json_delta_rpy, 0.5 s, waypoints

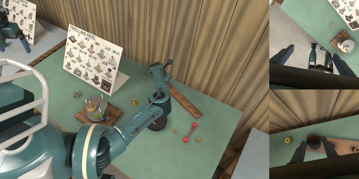R 663 -458 31, 43 -25 -87, -49 -87 0, 46. L 438 208 415, -1 0 -100, 0 -100 0, 110. Base. Camera -223 -403 990, 64 9 -77, 11 -99 -3

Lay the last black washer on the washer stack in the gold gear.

{"right": {"position": {"x": -0.8, "y": -0.5, "z": -0.6}, "grip": 0.25}, "left": {"position": {"x": -0.1, "y": 0.2, "z": 0.5}, "rotation": {"roll": 0.1, "pitch": -0.3, "yaw": 0.0}}, "base": {"forward": 0.6, "left": -0.2, "turn_left": 0.0}}
